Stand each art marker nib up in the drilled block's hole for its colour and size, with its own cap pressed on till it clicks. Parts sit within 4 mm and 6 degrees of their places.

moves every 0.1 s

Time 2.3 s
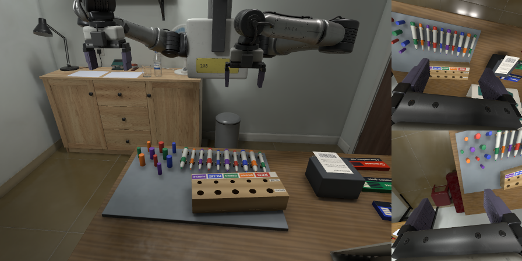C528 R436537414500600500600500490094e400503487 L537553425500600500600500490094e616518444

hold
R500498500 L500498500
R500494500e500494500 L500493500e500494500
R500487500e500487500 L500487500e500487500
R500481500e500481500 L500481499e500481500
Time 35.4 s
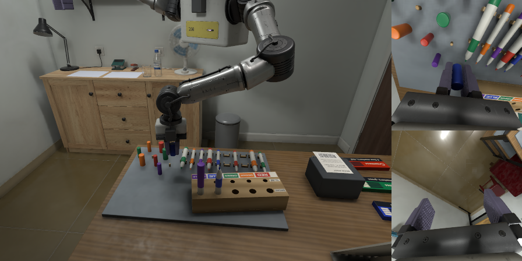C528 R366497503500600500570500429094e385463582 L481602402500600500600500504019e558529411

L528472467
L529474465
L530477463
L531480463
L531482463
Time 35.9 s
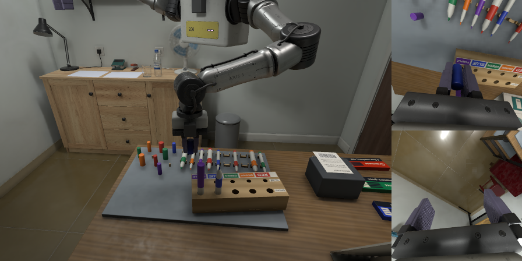C528 R366497503500600500570500429094e385463582 L497588383500600500600500504019e570520409

L531483463
L532485462e514486500
L531489463
L523497471
L515505482
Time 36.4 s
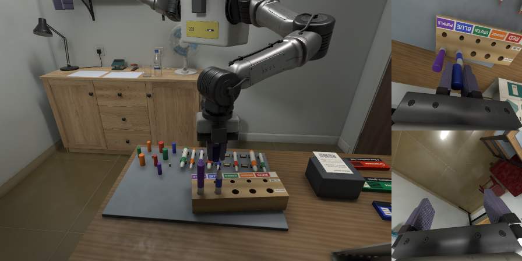C528 R366497503500600500570500429094e385463582 L512582363500600500600500504019e576515409

L507506492
hold
hold
hold
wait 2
L500504500500500501500
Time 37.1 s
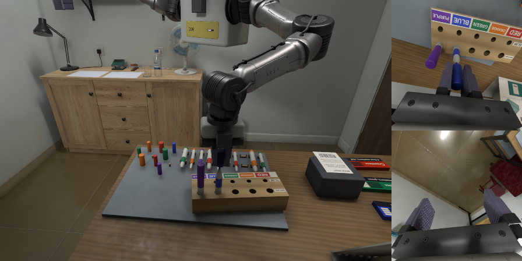C528 R366497503500600500570500429094e385463582 L514583361501600500600499504019e576516409

L499509500
L499514501
L499517501
L500517500
L500516500501500500500
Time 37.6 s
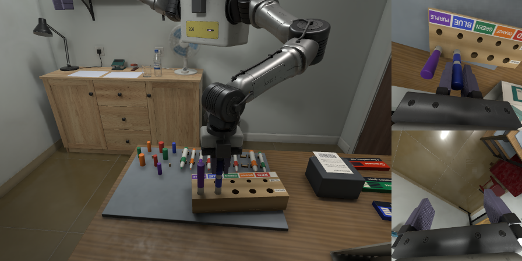C528 R366497503500600500570500429094e385463582 L514590362500600500600500504019e575519410

L500515502
L500515503
L502516505
L503519508
hold
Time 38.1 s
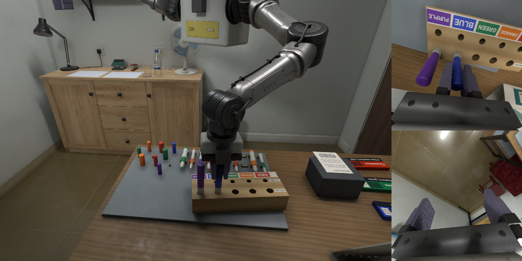C528 R366497503500600500570500429094e385463582 L514594361499600500600501504020e574521410

L502517508
hold
hold
L501507503
L500501501501500500510
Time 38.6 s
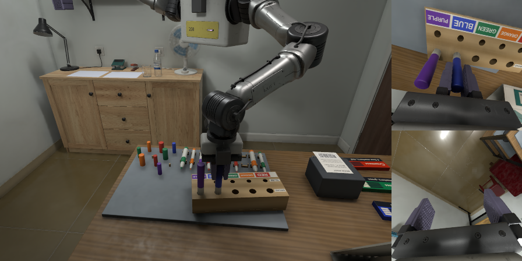C528 R366497503500600500570500429094e385463582 L514594362499600500600501504019e574521410

L499499500500500500506
hold
hold
hold
hold
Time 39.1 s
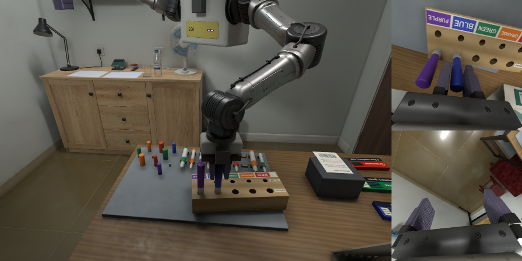C528 R366497503500600500570500429094e385463582 L514594362499600500600501504025e574521410

L500498500500500500509
L500486500
L500471501501500500500
L496459509506501500500e505482496
L490457520512502500500e501482496
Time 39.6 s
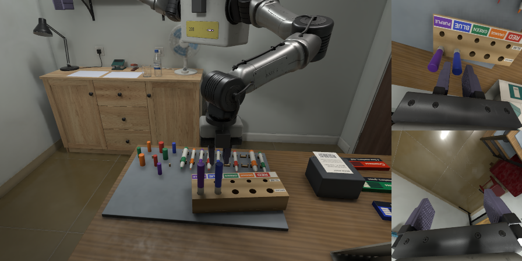C528 R366497503500600500570500429094e385463582 L512581364499600506600500503025e576516409

L482469535516503499500
L475487547518503499500
L472504552518503500491
L473515551518503500500
L475525548519503499500
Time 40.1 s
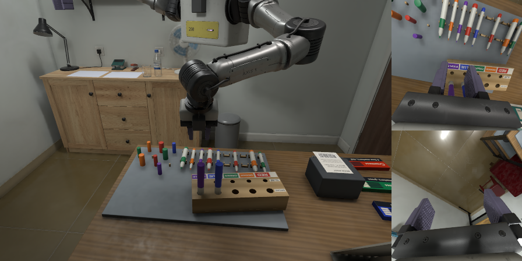C528 R366497503500600500570500429094e385463582 L500579389502593537600499497034e571517409

L476530545519503499500
L478535542518503500500e474524504
L480538538517503500500
L483542533517503500500
L486543529516503500500
